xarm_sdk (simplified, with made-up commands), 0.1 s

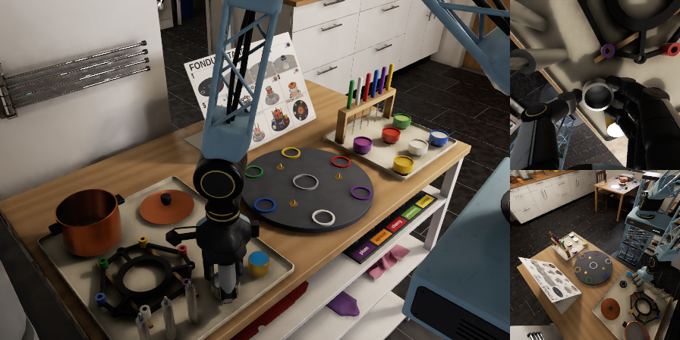R 512 230 40, 3 -1 -100, 77 -63 3, 51, tips 0 -33 174, 30 26 176, 0 42 179, -30 29 176. Camera 71 637 727, 55 -61 -57, -74 -67 0
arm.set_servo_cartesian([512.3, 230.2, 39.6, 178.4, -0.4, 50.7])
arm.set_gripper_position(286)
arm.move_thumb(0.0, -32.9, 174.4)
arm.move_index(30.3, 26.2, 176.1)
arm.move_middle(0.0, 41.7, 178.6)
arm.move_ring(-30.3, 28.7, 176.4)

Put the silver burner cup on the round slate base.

arm.set_servo_cartesian([513.3, 221.9, 65.4, 178.4, -0.4, 50.2])
arm.set_gripper_position(205)
arm.move_thumb(0.0, -29.9, 174.4)
arm.move_index(30.3, 31.2, 177.1)
arm.move_middle(0.0, 29.7, 176.6)
arm.move_ring(-30.3, 29.7, 177.4)
